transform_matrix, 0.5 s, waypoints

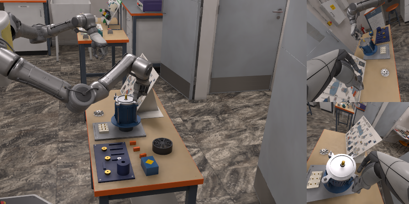R 705 -12 205, -23 -1 -97, 49 87 -12, 8, tips 17 33 122, 18 69 124, 7 47 77, -11 44 69. L 548 355 307, 0 0 -100, -62 78 0, 8, tips 17 -34 123, 18 -68 124, 7 -47 80, -11 -44 71. Base. Camera 413 -1610 963, 21 88 -43, 98 -22 4
right matrix: -0.842 0.486 -0.235 0.705 0.501 0.865 -0.006 -0.012 0.200 -0.123 -0.972 0.205; gripper: 0.008; thumb: 0.017 0.033 0.122; index: 0.018 0.069 0.124; middle: 0.007 0.047 0.077; ring: -0.011 0.044 0.069
left matrix: -0.784 -0.621 0.005 0.548 -0.621 0.784 0.002 0.355 -0.005 -0.001 -1.000 0.307; gripper: 0.008; thumb: 0.017 -0.034 0.123; index: 0.018 -0.068 0.124; middle: 0.007 -0.047 0.080; ring: -0.011 -0.044 0.071
base: 0.000 0.000 0.000

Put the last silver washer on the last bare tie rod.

right matrix: -0.826 0.528 -0.198 0.672 0.535 0.845 0.021 -0.074 0.178 -0.088 -0.980 0.214; gripper: 0.009; thumb: 0.016 0.033 0.122; index: 0.018 0.068 0.124; middle: 0.007 0.047 0.079; ring: -0.011 0.043 0.071
left matrix: -0.784 -0.621 0.005 0.547 -0.621 0.784 0.002 0.355 -0.005 -0.002 -1.000 0.307; gripper: 0.007; thumb: 0.016 -0.034 0.123; index: 0.018 -0.068 0.123
